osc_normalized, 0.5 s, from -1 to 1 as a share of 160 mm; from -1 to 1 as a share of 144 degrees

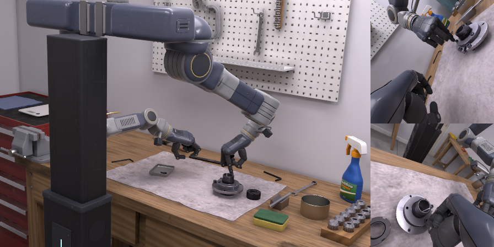R 491 -128 67, 0 0 -100, -79 61 0, 0, tips 21 44 80, 17 48 125, 6 44 74, -10 40 66, -22 39 60. L 495 71 72, 42 1 -91, -61 74 -27, 8, tips 17 -30 106, 18 -64 108, 7 -43 74, -10 -40 66, -21 -39 60. Base. Camera -932 -956 677, 78 57 -26, 60 -80 4

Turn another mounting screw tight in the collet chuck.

[-0.035, -0.003, -0.064, 0.000, -0.002, -0.050, 1.00, 0.000, 0.000, 0.000, 0.000, 0.000, 0.000, 0.000, 0.000, 0.000, 0.000, 0.000, 0.000, 0.000, 0.000, 0.000, -0.003, 0.004, 0.001, 0.000, 0.000, 0.000, 0.82, 0.000, 0.000, 0.000, 0.000, 0.000, 0.000, 0.000, 0.000, 0.000, 0.000, 0.000, 0.000, 0.000, 0.000, 0.000, 0.000, 0.000, 0.000]
